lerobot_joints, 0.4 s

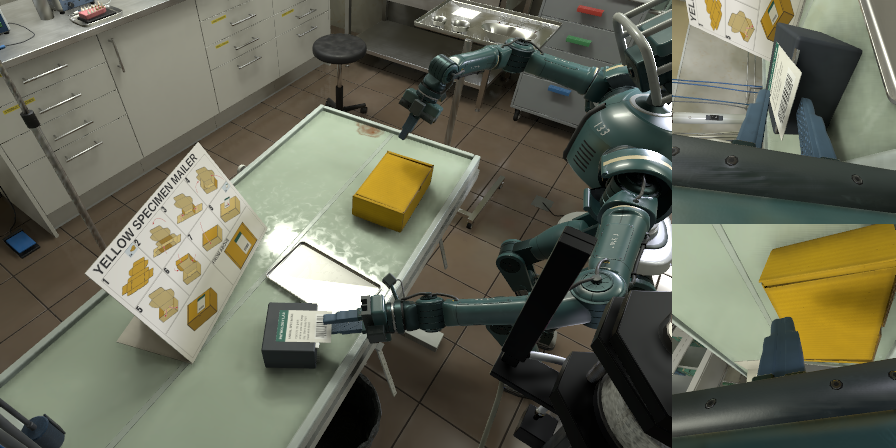R joints 97 12 -86 70 -93 71 -21, 596 40 151, 34 32 -88, -94 22 -28, 0. L joints 90 82 -115 76 -34 -17 43, 569 663 81, 91 35 -21, -20 -6 -98, 29. Torso joints 315. Base. Camera 368 1131 909, 26 -65 -72, -93 -37 0
{"right_j1.pos": 97.1, "right_j2.pos": 11.5, "right_j3.pos": -86.0, "right_j4.pos": 69.9, "right_j5.pos": -92.7, "right_j6.pos": 70.7, "right_j7.pos": -20.5, "right_grip.pos": 0, "left_j1.pos": 90.0, "left_j2.pos": 82.3, "left_j3.pos": -114.8, "left_j4.pos": 76.1, "left_j5.pos": -33.6, "left_j6.pos": -17.3, "left_j7.pos": 43.4, "left_grip.pos": 26, "t1.pos": 315.2, "forward.pos": 0.0, "left.pos": 0.0, "turn_left.pos": 0.0}

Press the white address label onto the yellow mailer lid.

{"right_j1.pos": 97.1, "right_j2.pos": 11.5, "right_j3.pos": -85.9, "right_j4.pos": 69.9, "right_j5.pos": -92.7, "right_j6.pos": 70.7, "right_j7.pos": -20.6, "right_grip.pos": 0, "left_j1.pos": 89.7, "left_j2.pos": 81.5, "left_j3.pos": -114.6, "left_j4.pos": 75.0, "left_j5.pos": -33.9, "left_j6.pos": -17.1, "left_j7.pos": 44.1, "left_grip.pos": 26, "t1.pos": 315.2, "forward.pos": 0.1, "left.pos": 0.1, "turn_left.pos": 0.0}
